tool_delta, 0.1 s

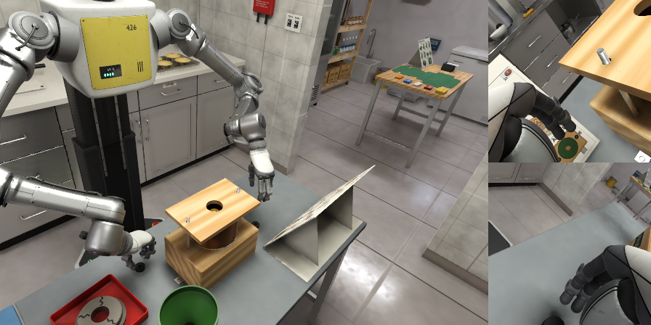R -248 819 630, 1 100 0, 48 0 88, 36, tips 14 25 134, 25 77 135, 7 77 135, -11 43 71. L 111 680 843, 0 100 0, -43 0 90, 68, tips 12 -9 134, 26 -93 136, 7 -93 135, -11 -43 71. Base. Camera 865, 6 56 83, 100 -10 0

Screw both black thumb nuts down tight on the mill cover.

R500500500500500500500t500499500m500501500r500500500 L486502563501501509499t500500500i500500500m500500500r500500500 B500500500
